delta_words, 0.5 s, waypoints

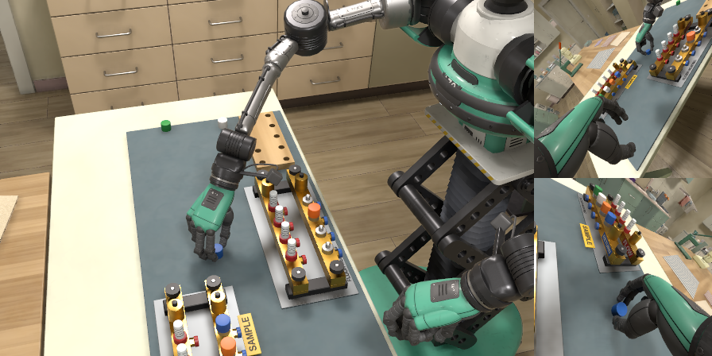R -107 917 856, -1 100 -1, -53 -1 -85, 25, tips 15 27 124, 24 67 125, 6 67 125, -10 40 66, -21 39 60. L 231 775 550, 0 100 1, 98 0 -20, 42, tips 15 -18 124, 24 -75 126, 6 -75 125, -9 -40 66, -21 -39 60. Base. Camera 945, 0 65 76, 100 0 0

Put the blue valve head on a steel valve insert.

R right 0 tipaway 1 close 7t500505499i500495499m500495499r500500500l500500500 L left 1 up 1 close 1t500500500i499501500m500500500r500500500l500500500 B500500500
